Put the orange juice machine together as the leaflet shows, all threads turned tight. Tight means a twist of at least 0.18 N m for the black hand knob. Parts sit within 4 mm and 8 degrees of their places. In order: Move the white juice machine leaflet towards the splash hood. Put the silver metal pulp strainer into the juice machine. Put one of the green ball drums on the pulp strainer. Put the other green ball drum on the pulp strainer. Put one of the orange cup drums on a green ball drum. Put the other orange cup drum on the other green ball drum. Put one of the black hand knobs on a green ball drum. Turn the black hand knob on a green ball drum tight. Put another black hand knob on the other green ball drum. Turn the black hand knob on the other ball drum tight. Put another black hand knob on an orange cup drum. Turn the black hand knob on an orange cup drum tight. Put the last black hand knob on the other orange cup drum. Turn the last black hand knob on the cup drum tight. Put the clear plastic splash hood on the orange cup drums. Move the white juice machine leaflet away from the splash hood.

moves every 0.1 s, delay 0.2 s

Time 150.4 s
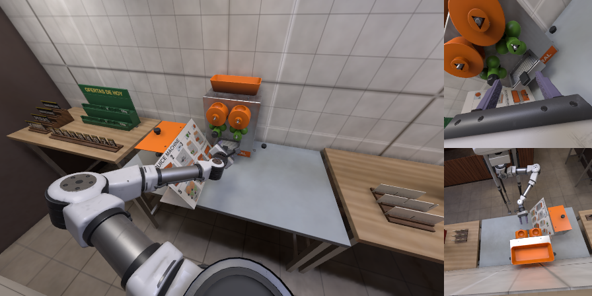C541 R505622395520536591576553462071e425569291

R518503493488487477500
R518504493488486477500
R517505493488486477500
R518504493488486478500
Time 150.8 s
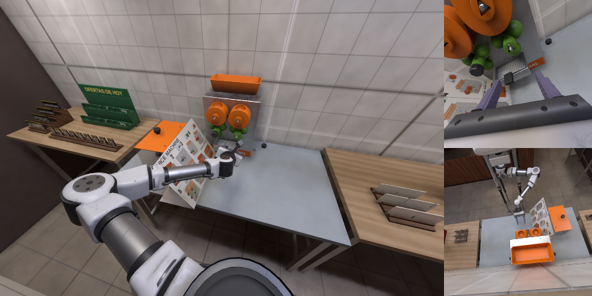C541 R511623392518544588593523470071e426572294

R518504493489485478500
R518504493489484478500
R518505493489483479500
R518504493489483479500
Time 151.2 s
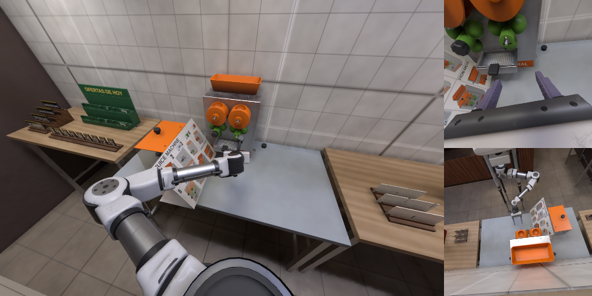C541 R520625388515554583598483493071e430585300

R518504493489482480500
R518505494489481480500
R518505493489481480500
R518504493490482481500
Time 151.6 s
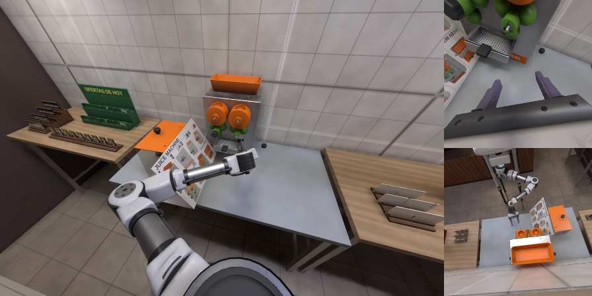C541 R526627386512562577590459518071e435593304

R514503494492485484500
R511503496494489489500
R506502498497494494500
R502500500499498498500
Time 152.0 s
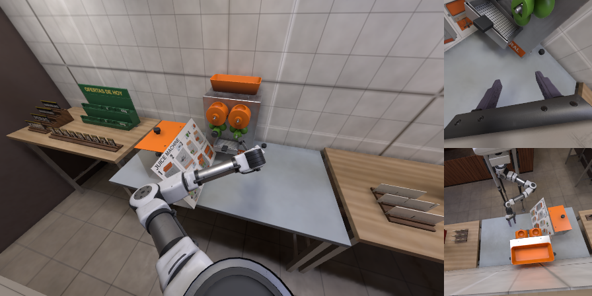C541 R533629383511570571568443546071e444604309

hold
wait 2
B506497500
B515491500
B527485500
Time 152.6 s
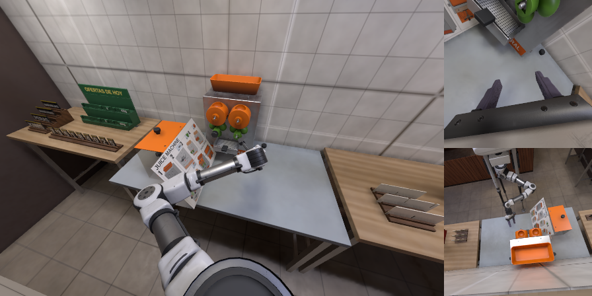C541 R534629383511570571566442547071e445605310

B537479500
B546474500
B553470500
B557468500
